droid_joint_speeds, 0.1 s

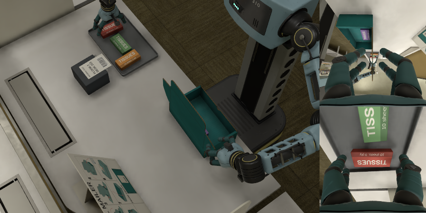R joints 41 73 -62 86 70 -72 16, 431 -496 802, -1 -14 -99, 100 -5 0, 112, tips 19 -66 131, 19 66 131, -19 66 131, -19 -67 131. L joints 39 63 -35 83 113 -91 -172, 471 299 966, -5 -70 -71, 100 -6 -2, 30, tips 19 23 131, 19 -23 131, -19 -24 131, -19 23 131. Torso joints 711. Base. Camera 948 687 2316, -27 -41 -87, -82 57 -2

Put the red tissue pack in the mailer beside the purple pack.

[-0.03, 0.01, -0.01, 0.01, 0.00, 0.04, 0.01, 0.00, 0.000, 0.000, 0.000, 0.000, 0.000, 0.000, 0.000, 0.000, 0.000, 0.000, 0.000, 0.000, -0.01, 0.01, 0.00, 0.01, 0.00, 0.00, 0.00, 0.73, 0.000, 0.000, 0.000, 0.000, 0.000, 0.000, 0.000, 0.000, 0.000, 0.000, 0.000, 0.000, 0.000, 0.000, 0.000, 0.00]
